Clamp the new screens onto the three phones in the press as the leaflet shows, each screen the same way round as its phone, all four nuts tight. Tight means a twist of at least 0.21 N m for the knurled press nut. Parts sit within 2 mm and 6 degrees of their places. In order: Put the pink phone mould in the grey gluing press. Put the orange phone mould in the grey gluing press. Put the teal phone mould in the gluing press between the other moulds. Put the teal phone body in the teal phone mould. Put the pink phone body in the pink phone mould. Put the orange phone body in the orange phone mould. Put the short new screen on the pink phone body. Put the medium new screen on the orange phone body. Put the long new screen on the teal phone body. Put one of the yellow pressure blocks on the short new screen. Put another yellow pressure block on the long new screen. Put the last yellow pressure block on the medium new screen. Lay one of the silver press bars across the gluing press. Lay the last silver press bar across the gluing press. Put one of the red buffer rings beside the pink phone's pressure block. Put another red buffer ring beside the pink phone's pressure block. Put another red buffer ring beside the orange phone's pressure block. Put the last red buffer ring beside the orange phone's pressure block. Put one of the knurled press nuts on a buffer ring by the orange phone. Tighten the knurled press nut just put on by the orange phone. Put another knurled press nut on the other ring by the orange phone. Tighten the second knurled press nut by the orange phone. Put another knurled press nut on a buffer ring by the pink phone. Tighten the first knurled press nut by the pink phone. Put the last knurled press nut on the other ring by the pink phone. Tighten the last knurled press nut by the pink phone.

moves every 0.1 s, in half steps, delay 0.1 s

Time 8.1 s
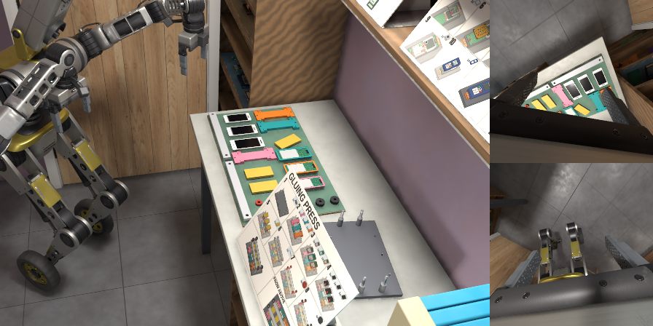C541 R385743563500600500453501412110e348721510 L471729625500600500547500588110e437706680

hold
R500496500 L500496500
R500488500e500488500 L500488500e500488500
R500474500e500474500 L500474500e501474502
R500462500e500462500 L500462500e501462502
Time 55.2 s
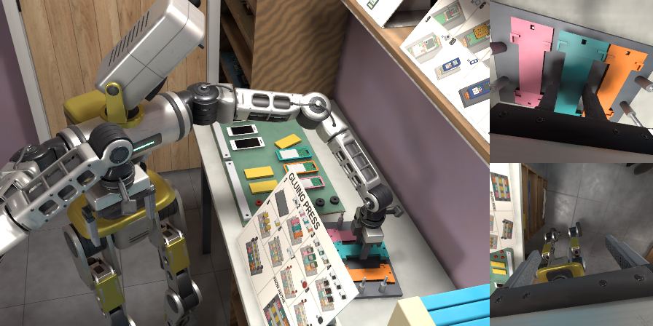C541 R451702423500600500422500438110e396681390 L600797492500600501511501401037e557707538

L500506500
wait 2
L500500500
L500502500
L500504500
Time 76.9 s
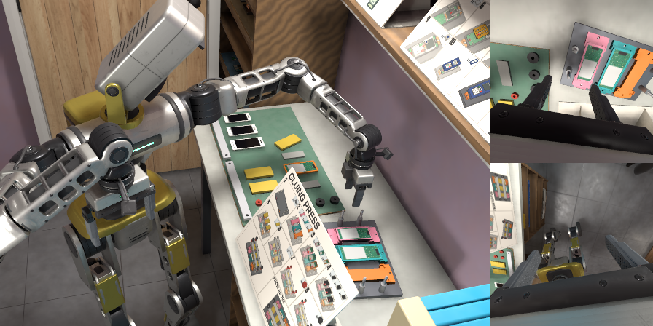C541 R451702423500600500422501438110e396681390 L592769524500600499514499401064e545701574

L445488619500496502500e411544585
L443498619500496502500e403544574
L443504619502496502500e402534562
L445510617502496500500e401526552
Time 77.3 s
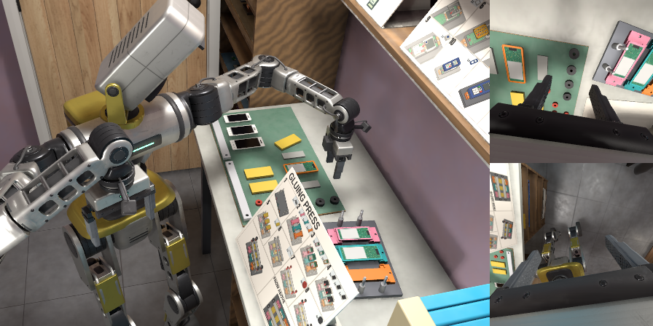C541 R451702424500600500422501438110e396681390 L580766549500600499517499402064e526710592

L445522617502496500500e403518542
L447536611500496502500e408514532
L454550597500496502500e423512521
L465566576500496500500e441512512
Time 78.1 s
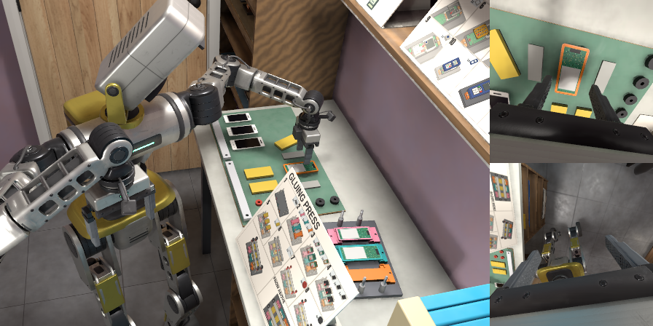C541 R451702423500600500422501438110e396681390 L564787583500600500524500403064e496718603

L500532502500498500500
hold
L500504500
hold
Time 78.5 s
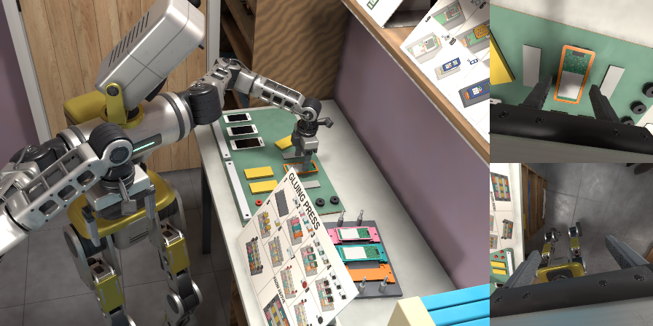C541 R451702423500600500422501438110e396681390 L564793584500600500525500403064e496720602

L500500500
L500504500
L500514500
L500524500
L502530498
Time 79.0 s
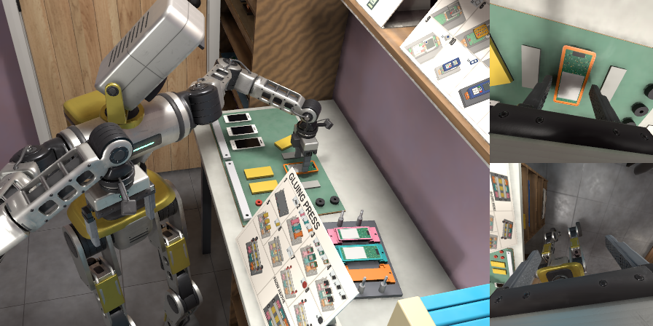C541 R451702423500600500422501438110e396681390 L564795584500600500525500403064e497721602

L500530498
L500522500
L500514500
hold
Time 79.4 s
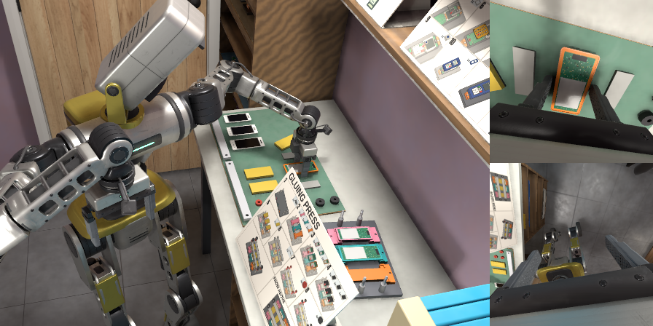C541 R451702423500600500422501438110e396681390 L564801584500600500525500403064e498722601

hold
L500500500500500500481
hold
hold
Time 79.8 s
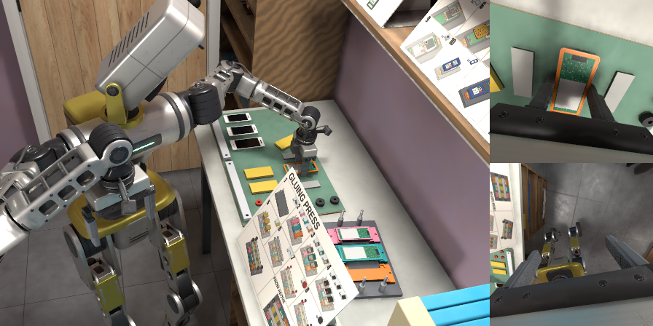C541 R451702423500600500422501438110e396681390 L564801584500600500525500403053e498722601

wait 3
L500480500e492500502
L500456500
L503434490
L507422476500502500500e504478506
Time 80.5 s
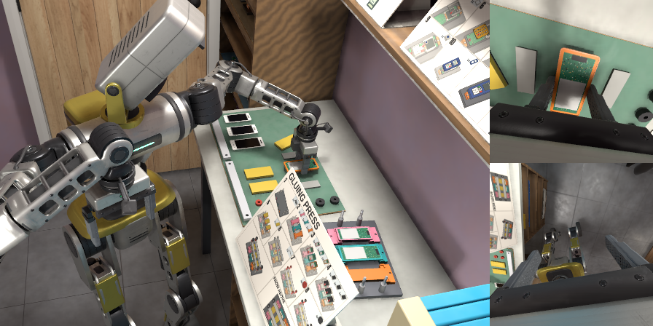C541 R451702424500600500422500438110e396681390 L564797584500600500525500403053e497722602

L519424443500504500500e526482500
L531438412500504500500e555488489
L539458390500504500500e577490479
L541476382500504500500e590490469
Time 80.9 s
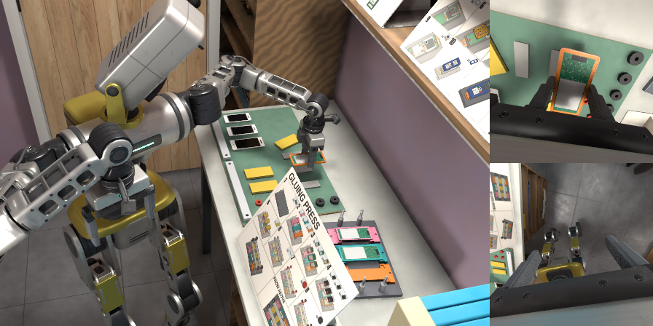C541 R451702424500600500422500438110e396681390 L568781572500600500523500403053e503717602

L541488378500504500500e597486460
L541494378500504500500e599478450
L543496380498504500500e600464440
L543498380498504500500e600442430
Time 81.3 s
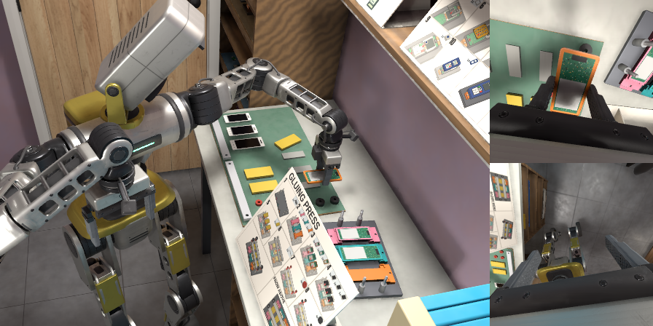C541 R451702423500600500422500438110e396681390 L577778546500600501520501402053e523714593

L541498378498504500500e597438414
L539500378500504500500e586452401
L543498378500504498500e577462394
Re500500500 L541500378498504498500e563476388
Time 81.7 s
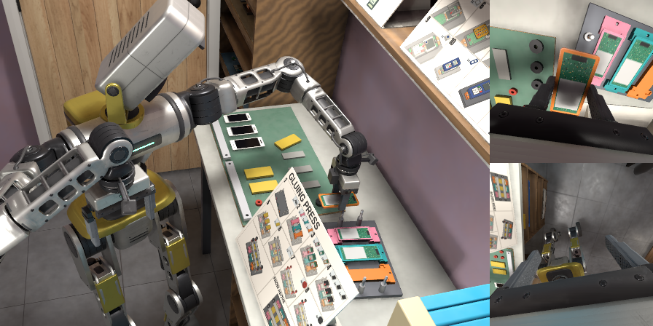C541 R451702423500600500422500438110e396681390 L586778520499600500517501401053e544702575

L541500378498506500500
L541504378
L543506380500504498500
L539512386500504498500
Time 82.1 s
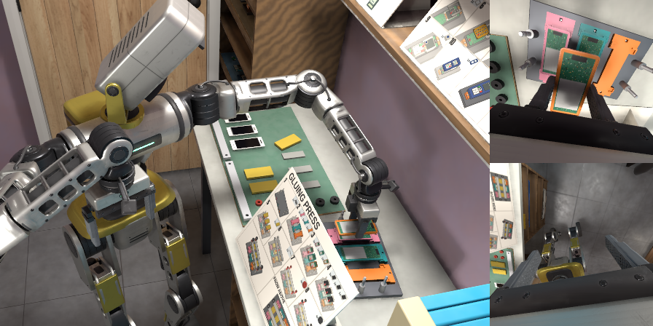C541 R451702424500600500422500438110e396681390 L595778494499600500514500401053e556699549

L529532412498504498500
L521554443
L514564475
L506564494500502500500
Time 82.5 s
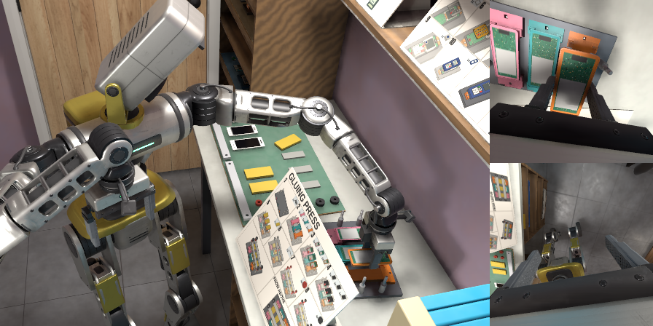C541 R451702423500600500422500438110e396681390 L601785475499600500512500401053e557704526

L502552502
L502536502
L502518502
L500506502
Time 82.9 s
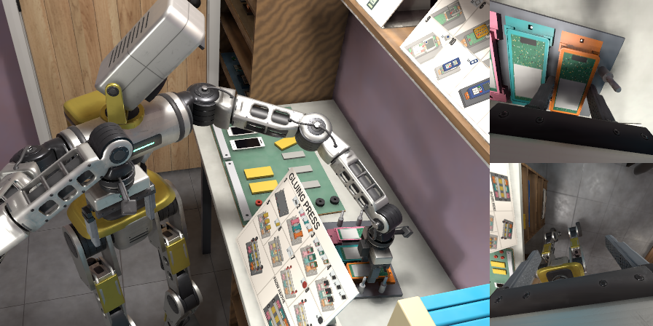C541 R451702423500600500422500438110e396681390 L602797474499600500511500401053e556711520

hold
hold
L500500500
L500502500
L498504500
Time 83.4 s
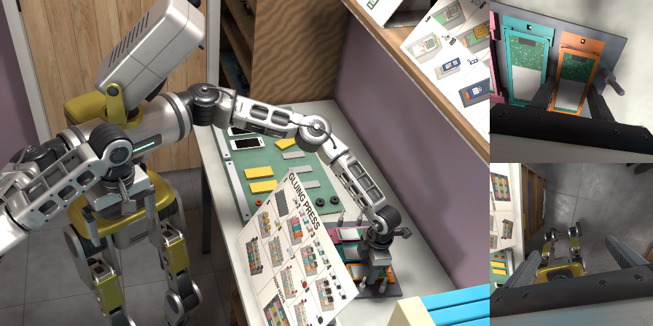C541 R451702423500600500422500438110e396681390 L602798474499600500511500401053e556712520

L498506500
L500508500
L500508500
hold
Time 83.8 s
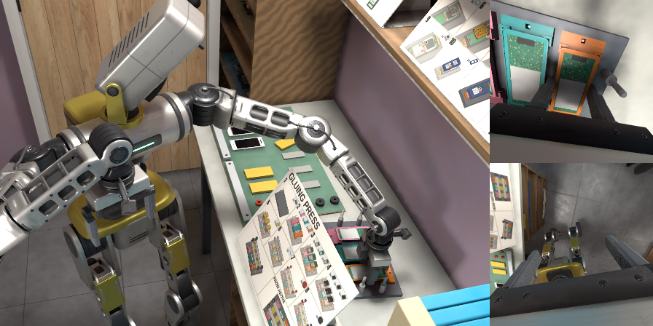C541 R451702423500600500422501438110e396681390 L602799474500600500511500401053e556713520

hold
hold
L500500500500500500510
L500500500500500500505
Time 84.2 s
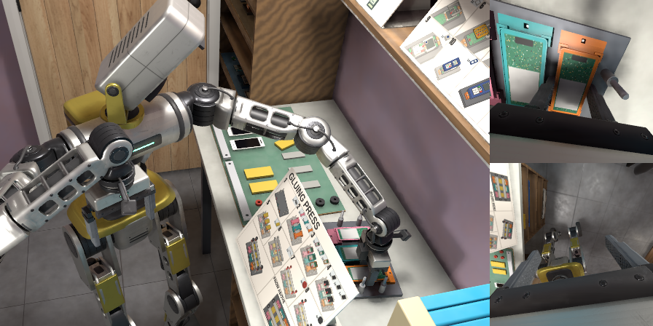C541 R451702423500600500422500438110e396681390 L602800474499600500511500401056e556713519

hold
hold
L500488500
L500468502
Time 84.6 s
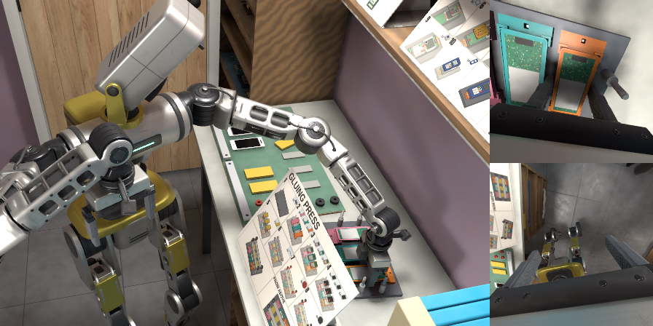C541 R451702423500600500422500438110e396681390 L602799474499600500511500401058e556713519

L500444502
L500420500
L498402508e508438537
L492390526500502500500e505432554
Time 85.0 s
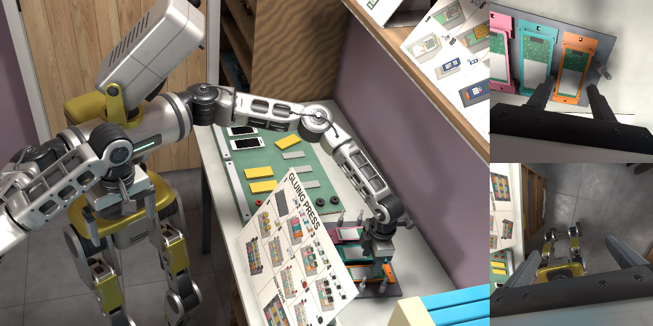C541 R451702423500600500422500438110e396681390 L602785474500600500511500401058e557706524

L483396555500504500500e499444588
L471418584500506500500
L463446608
L459468620502504502500
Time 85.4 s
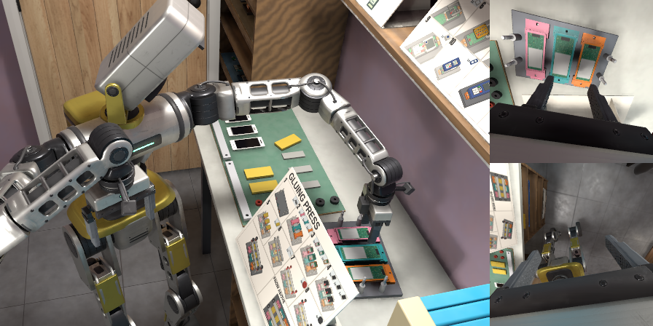C541 R451702423500600500422501438110e396681390 L597765488501600499507499400058e557695542

L456484624502504502500
L456494624502504502500
L458498624500504500500
L459500622500506500500
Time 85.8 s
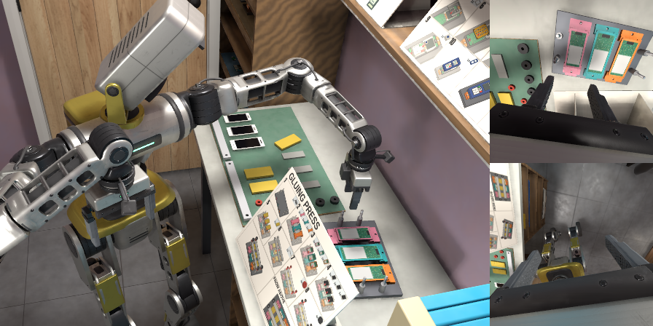C541 R451702423500600500422501438110e396681390 L588762514500600500505500400058e548699569

L461502614
L466502600502504502500e432542562
L473502585502504502500e441534547
L478502567502506500500e450526535
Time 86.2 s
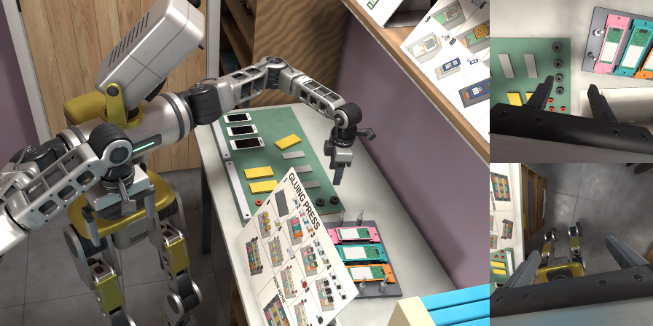C541 R451702423500600500422501438110e396681390 L580762536500600499502499400058e532709588

L485500545e467514522
L493500520e485506509
hold
hold
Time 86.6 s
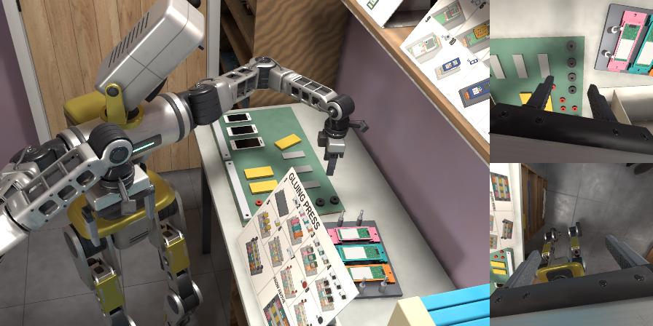C541 R451702423500600500422500438110e396681390 L577762544500600500499500400058e524712593

L502500500
B500500504
B500500516
B500500533
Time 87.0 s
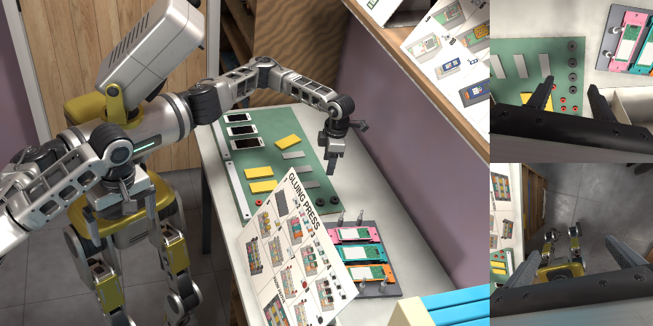C541 R452702424500600500422501437110e396681390 L577762546500600500500500400058e524712593

L500500504 B500500549
R502500502 B500500560
B500500565
R502500500 L500500500 B500500566
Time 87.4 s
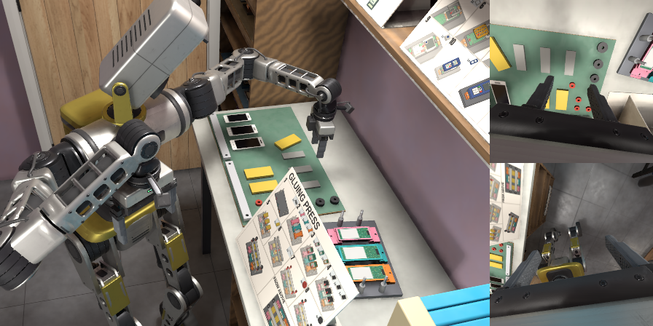C541 R464702428500600500433500426110e412681387 L569762568500600500516500401058e511712605

B500500562
B500500553
B500500539
B500500522
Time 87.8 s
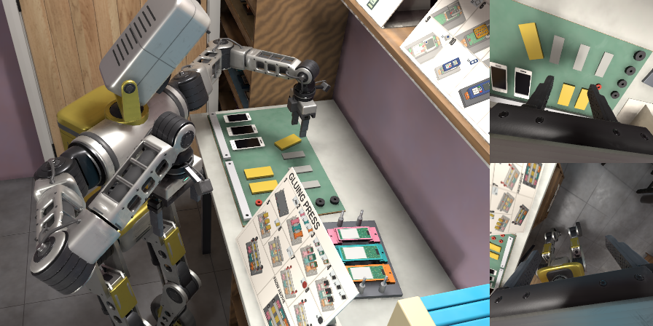C541 R478702435500600500447500415110e435681385 L557762591500600500532500405058e492712618

R499500497 L501500498
R497500497 L502500496
hold
hold
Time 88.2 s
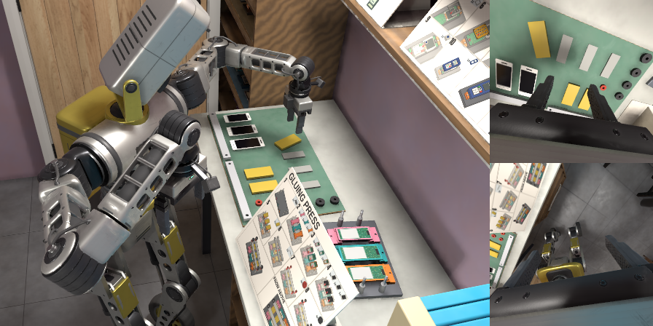C541 R479702435500600500449500414110e439681385 L555762593500600500535500406058e488712620

hold
L484500521500502500500
L466500542
L449500565500502500500e431522507
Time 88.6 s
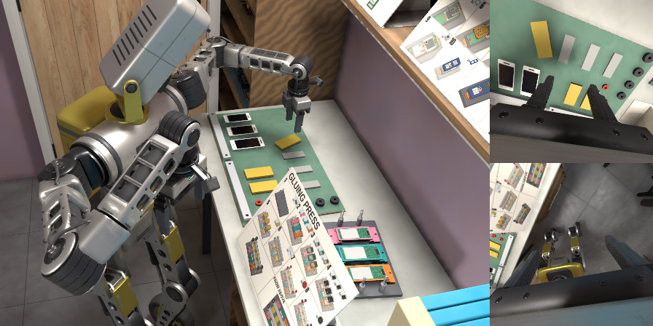C541 R479702435500600500449501414110e439681385 L553762596500600500534500406058e486713620

L438500580500504500500e420524504
L429502591500504500500e411506502
L424502597500504500500e408484500
L422500601e417484496
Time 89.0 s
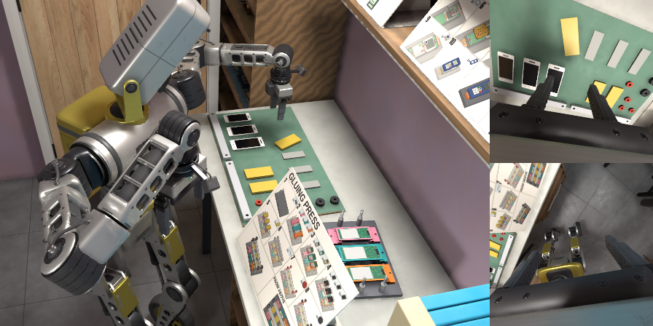C541 R479702435500600500449501414110e439681385 L539762614501600500532500405058e470716621

L421504603502504501500e428496490
L422514601e436500487
L425528598500504500500e449502486
L431548590e460508487
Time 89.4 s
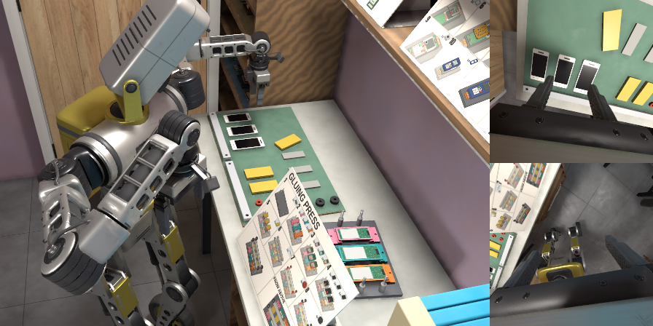C541 R479702435500600500449501414110e439681385 L522764635500600500529500404058e453714619

L438568580500504500500e473516488
L453580560e485526489
L469584539502504501500e497514497
L484580521e505498502
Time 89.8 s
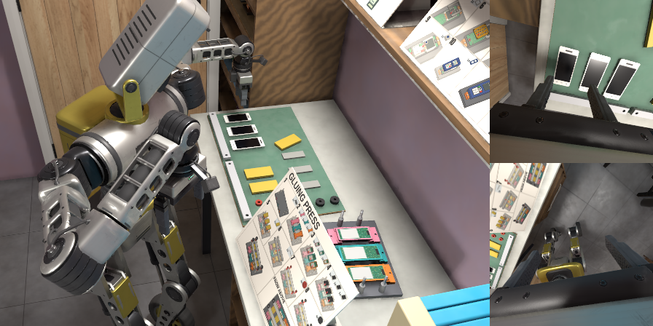C541 R479702435500600500449501414110e439681385 L510779651501600499527499404058e447718616

L493568510502504501500e512486508
L498552504e514482508
L499536502e514482508
L499518502
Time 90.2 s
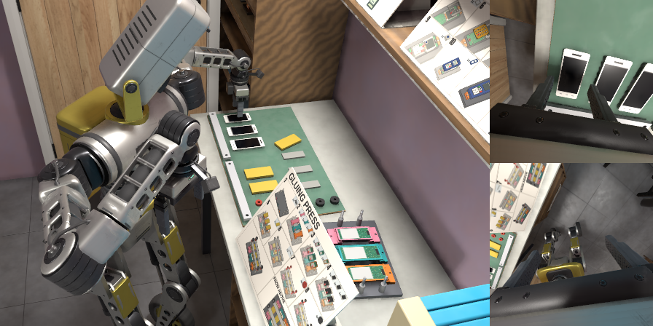C541 R479702435500600500449501414110e439681385 L508793653500600500524500403058e449716618

L500506500
hold
hold
L501514498e505494502
L501528498e515490507
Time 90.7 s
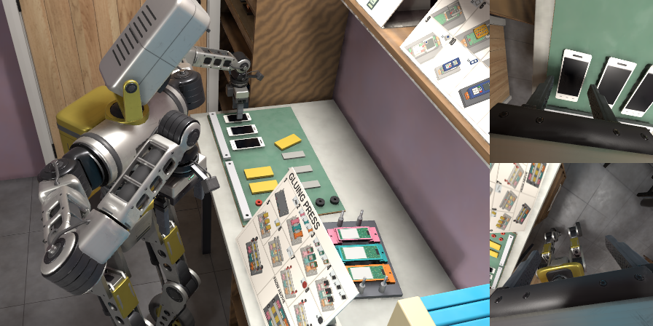C541 R479702435500600500449501414110e439681385 L508794653500600500525500403058e450715618

L500528500
L499520502
L500512500
L500504500
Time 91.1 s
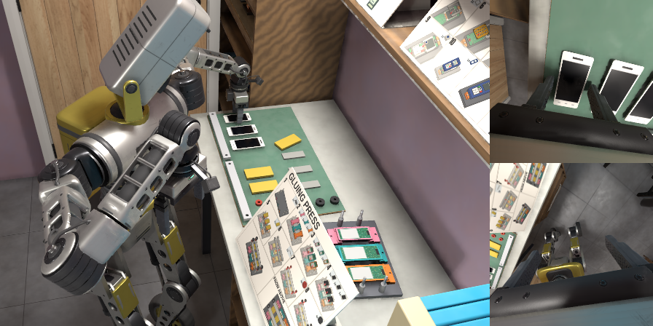C541 R479702435500600500449500414110e439681385 L508800653500600500525500403058e452714619

hold
L500500500500500500484
L500500500
hold
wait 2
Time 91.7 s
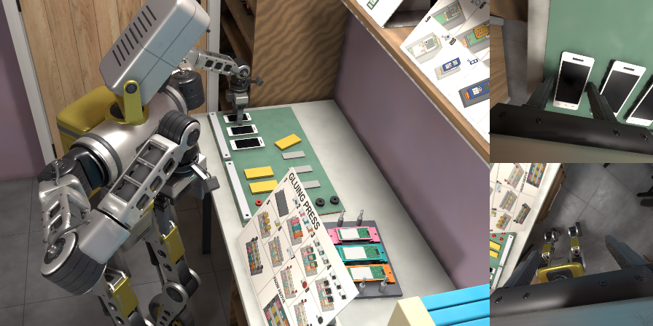C541 R479702435500600500449500414110e439681385 L508800653500600500524500403058e453715619

hold
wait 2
L500478500e500476504
L501454498e496450505
L508432488e499426506
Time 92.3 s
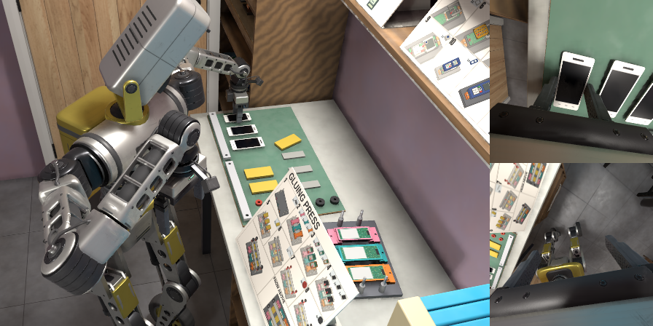C541 R479702435500600500449500414110e439681385 L508799653500600500525500403046e452713619

L518422471500502500500
L538428438
L555442411498502499500
L566464396498504499500e526480505
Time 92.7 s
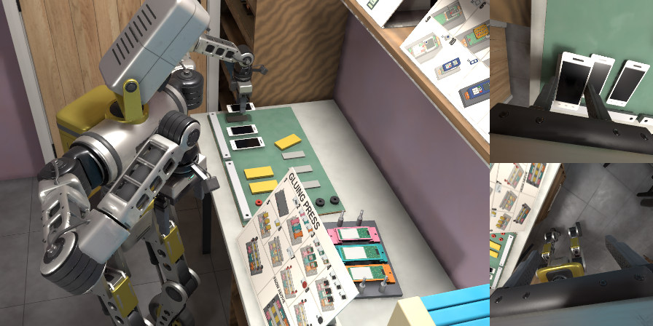C541 R479702435500600500449500414110e439681385 L513783646500600501524501403046e452699620

L569480389e542492508
L570492387499504502500e557500510
L570496387e570506509
L572498388500502500500e576510507
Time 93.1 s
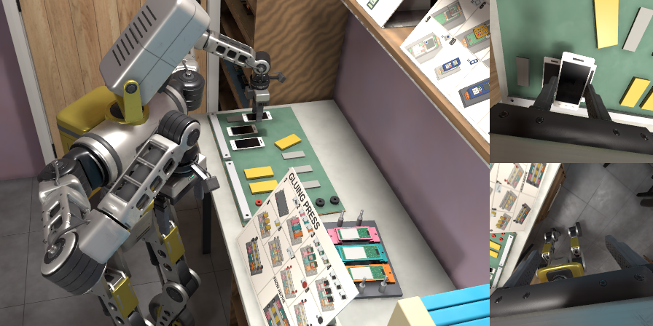C541 R479702435500600500449500414110e439681385 L527778623500600500521500402046e460696622

L569500389500502500500e584512503
L570500387498504499500e591514497
L570500387498504499500
L570500387
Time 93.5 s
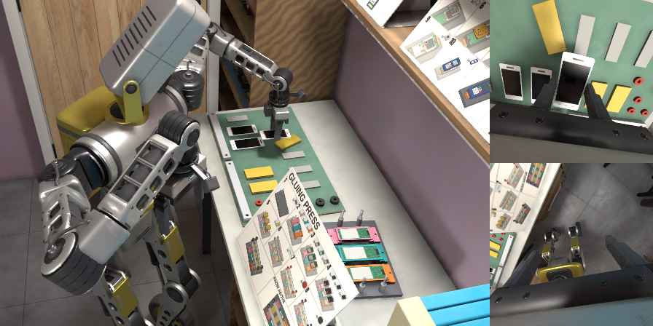C541 R479702435500600500449500414110e439681385 L543778598500600500519500402046e479698622

L572500388500502500500
L571500389500504500500
L569500389
L570500387501504498500
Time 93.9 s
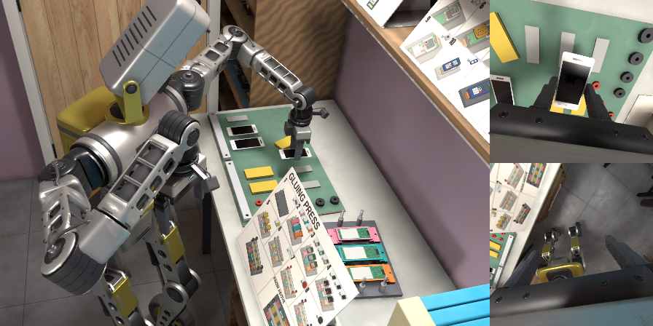C541 R479702435500600500449500414110e439681385 L558778574500600500517500401046e503701615

L570500387e601510427
L570500387498504499500e594504417
L572498388
L572500388501504498500
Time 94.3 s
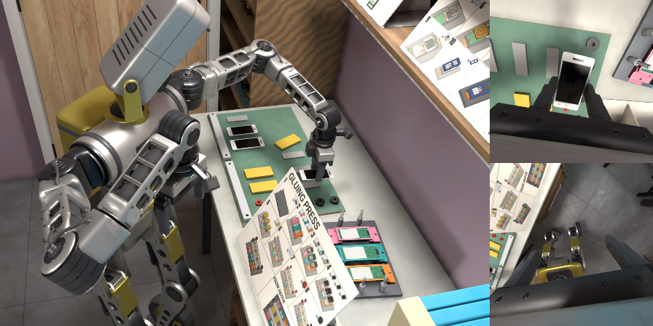C541 R479702435500600500449500414110e439681385 L573778550500600500514500401046e525704600

L570502387
L568504388
L566510391498504499500
L559526408
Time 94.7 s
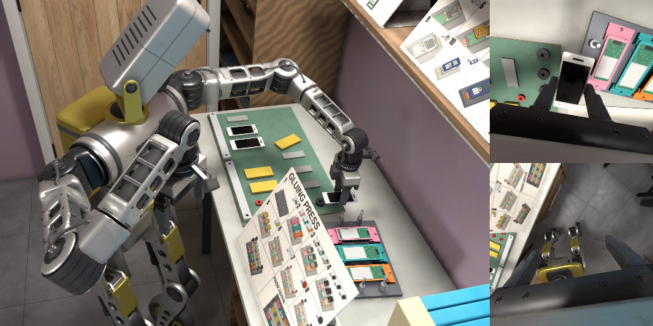C541 R479702435500600500449500414110e439681385 L588778525500600501513501401046e540706576

L544542430
L525560463501502498500
L509566489
L501558503
